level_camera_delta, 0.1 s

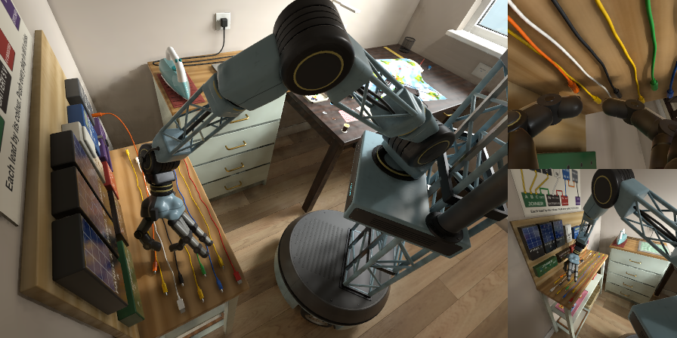R -189 729 303, 5 81 -58, 100 -9 -4, 22, tips 0 -24 158, 30 123 158, 0 22 160, -30 123 159. Base. Camera 1519, 8 75 66, 99 -10 0

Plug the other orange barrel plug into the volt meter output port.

R491501496500500501501t500500500i500502498m500500500r500502498 B500500500
